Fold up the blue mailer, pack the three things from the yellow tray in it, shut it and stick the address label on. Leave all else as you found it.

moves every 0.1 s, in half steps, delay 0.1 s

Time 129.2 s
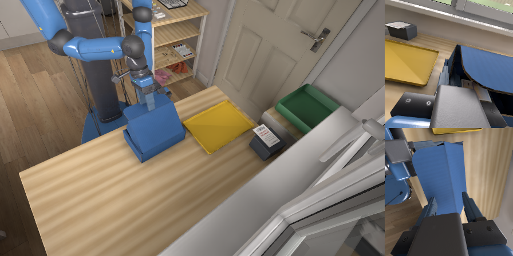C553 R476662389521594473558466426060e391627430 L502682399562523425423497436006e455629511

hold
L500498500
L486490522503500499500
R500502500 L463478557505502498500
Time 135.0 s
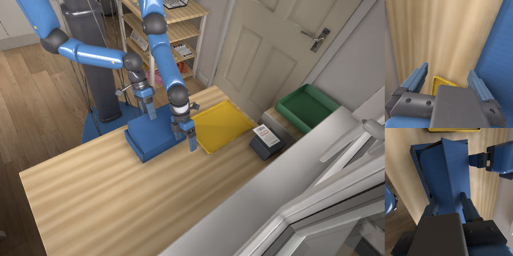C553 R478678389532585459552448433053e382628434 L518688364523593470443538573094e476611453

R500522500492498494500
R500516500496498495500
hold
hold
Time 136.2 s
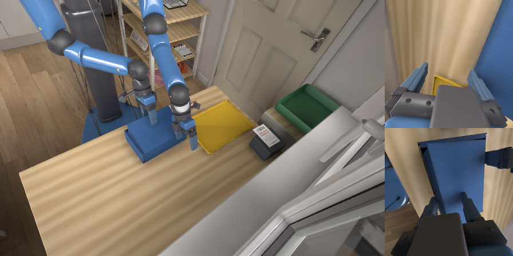C553 R478685390519595476559469425056e391627430 L519685365523593470443538573094e476612454

R497520505527500521500 L512472572
R498524504529500522500 L501486584
R499522502527500521500 L497494587
R500512500516498513500 L496498588
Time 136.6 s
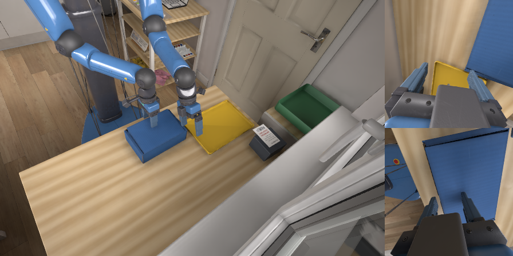C553 R477688391503600497562496422056e402623424 L522677379523593470443538573094e473620468

R500504500 L497498582
R499502502500500500500 L498498551
hold
hold
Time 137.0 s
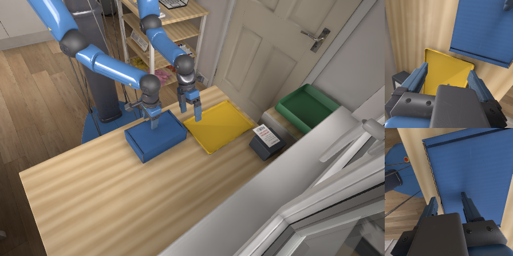C553 R477690391497600504562504422056e406620421 L522676395523593470443538573094e468626482

hold
hold
R505458491498498499494 L537488515495498493492
R510416481496496498477 L577478529487496486484
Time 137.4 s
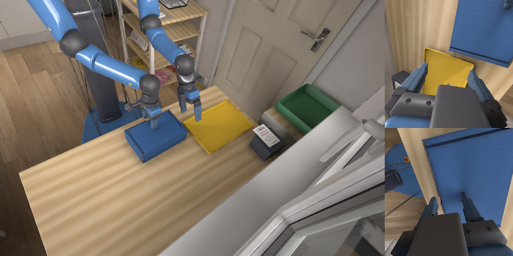C553 R477690391497600504562505422056e406621421 L522677395523593470443538573094e468625482

R521406461496492495500 L591476537485496485500
R529416445494490494469 L591478537486496484479
R534418436494490494500 L590476534484494483500
R534418436494490494481 L589476533484494483492
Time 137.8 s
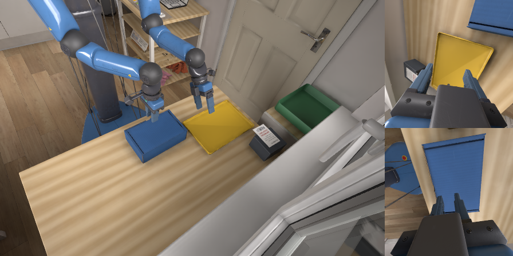C553 R481671383500600500566500425019e409619418 L540672402534586462445551567071e470626486

R534418436492490494500 L589476533484496483500
R531426442492490494500 L588474535484496483492
R518454466 L590474536486494484500
R506484489 L590474536486496484492
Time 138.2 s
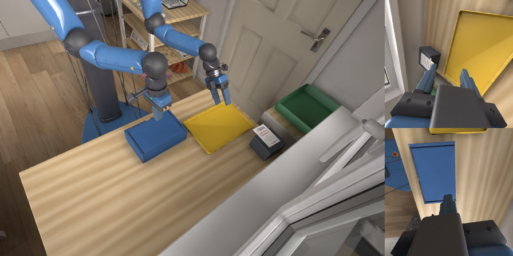C553 R488654370505600495572493431000e417612411 L560666410546576453451565558055e473626489

L588474535484496483500
L587474537484494483493
L587474537486494484500
L588474535486496484492
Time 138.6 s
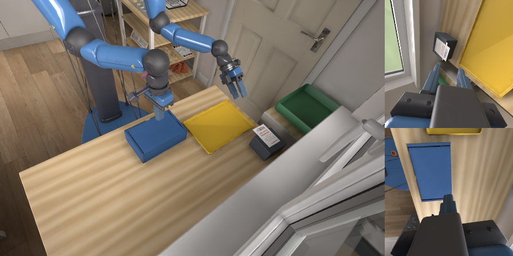C553 R489652368506600495572492431000e418611410 L580661418556563447458577548040e478625490

L588474535484496483500
L589474538484494483492
L589474538486494484500
L582474534488496485500
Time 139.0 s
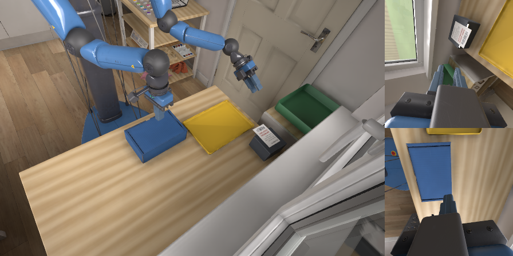C553 R489652368506600495572492431000e418611410 L600655426565549443467587537024e488622490

L548484521492498489500
L514494507
L499498502
hold
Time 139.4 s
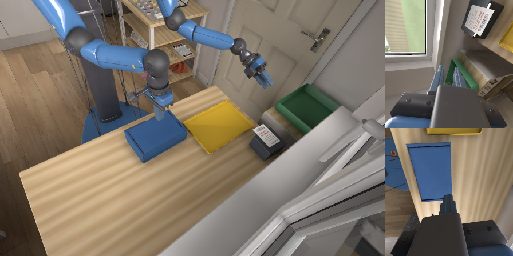C553 R489652368505600495572492431000e418611410 L612652431570540441473591531024e495619490

hold
hold
L498500499
L499500497
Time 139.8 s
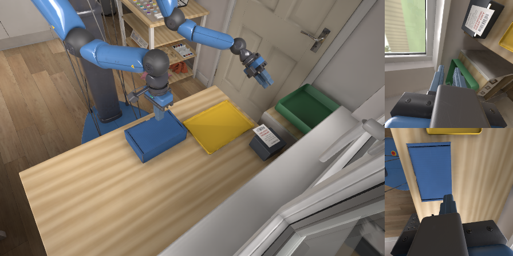C553 R489652368506600495572492431000e418611410 L611652431570540441473591531024e495619490

hold
L498500499
hold
hold
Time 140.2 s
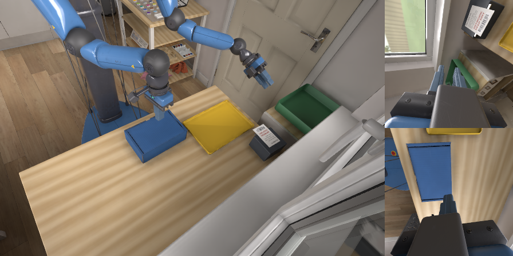C553 R489652368506600495572492431000e418611410 L611652430570540441473591531024e495619490

B500500495
B500500481
B500500464
B499500455
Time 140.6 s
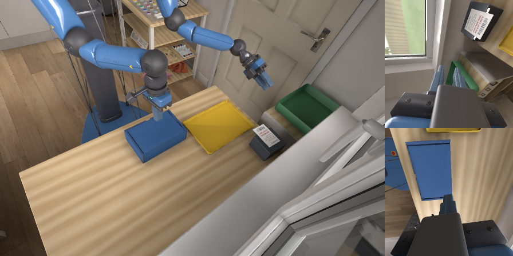C553 R487652366505600495570492429000e416611409 L610652426568540439474591531024e495619488

B499500459
B500500475
hold
hold
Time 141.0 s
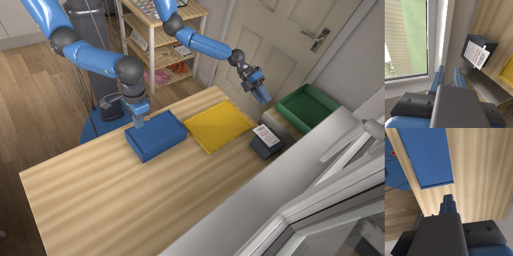C553 R471652357505600494562493422000e407611408 L601652401561541432478591535024e494619477

hold
hold
hold
R496500498
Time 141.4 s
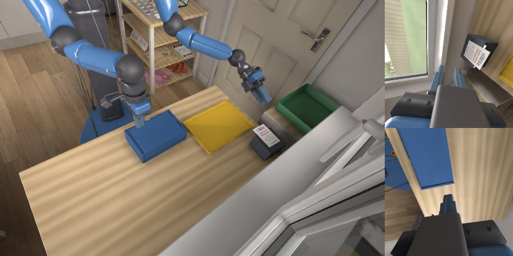C553 R473652358505600494562492422000e408611408 L602652403561541432477591534024e494619478

hold
hold
hold
hold
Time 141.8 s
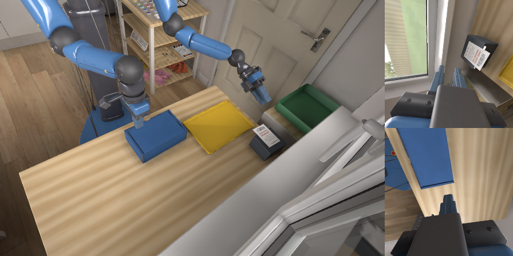C553 R472652357505600494562492422000e407611408 L601652402561541432478591534024e494619477

R500506500e500508500 L500506500e500508500
R498520499e500522500 L498520499e500522500
R498536499e500536500 L498536499e500536500
R500548500e499542502 L500548500e500542500
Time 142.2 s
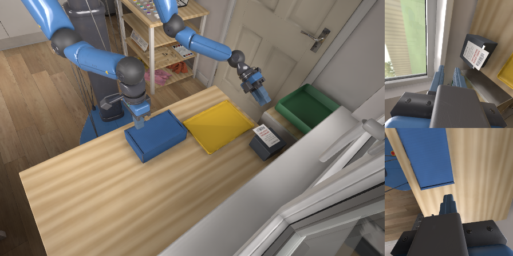C553 R472654358505600494562492422000e407613408 L601654402561541432478591534024e494621478

R500552500e499544502 L502552501e503542499
R500548500e499542502 L502546501e500540500
R500540500e500540500 L500538500e500540500
R500536500e500540500 L497536501e500540500
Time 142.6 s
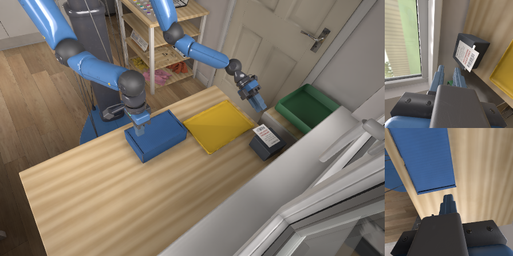C553 R472666357505600494562493422000e407623409 L602665402561541432478591534024e495631477

R499538502e500540500 L497538501e500540500
R499538502e500540500 L500540500e500540500
R500534500e501540498 L500534500e500540500
R500522500e504534497 L500522500e499538502
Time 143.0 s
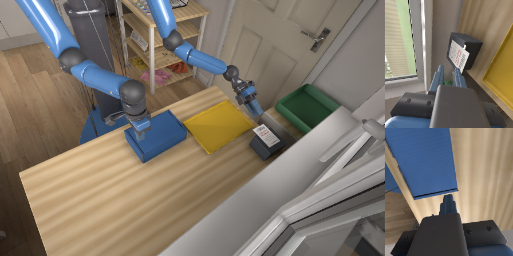C553 R472674358505600494562493422000e407632409 L601674402561540432478591534024e494640477

hold
hold
hold
hold
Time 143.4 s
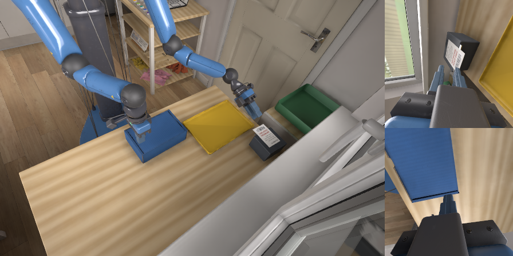C553 R472677357505600494562492422000e408636408 L602677402561540432478591534024e494644478

hold
L505524496
L509546491
L511548488
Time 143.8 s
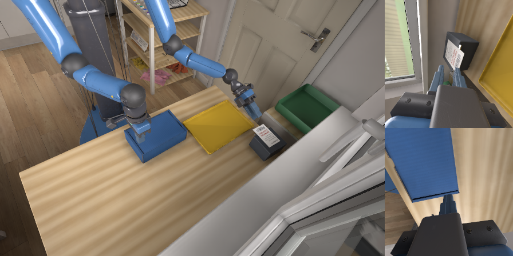C553 R472677358505600494562492422000e407636408 L602679402561541432478591534024e495644477

L511540488
L515526485
L516514483
L516508483
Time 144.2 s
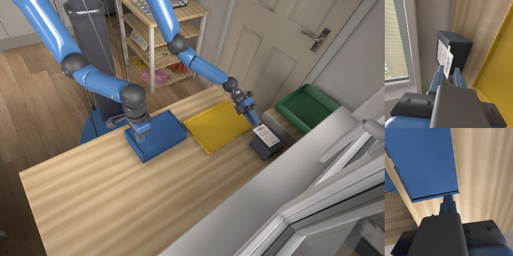C553 R472677357505600494562492422000e407636408 L605688399561540432478591534024e501640474

L513506484
L510502489
hold
hold
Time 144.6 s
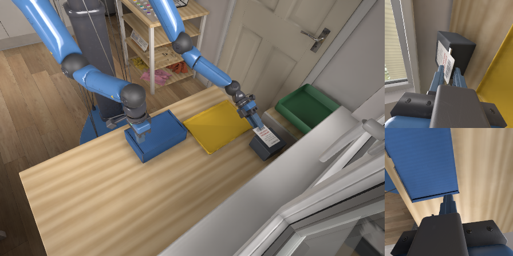C553 R472677357505600494562492422000e407636408 L608689395561540432478591534024e506636470

L497500501500500500476
hold
hold
hold
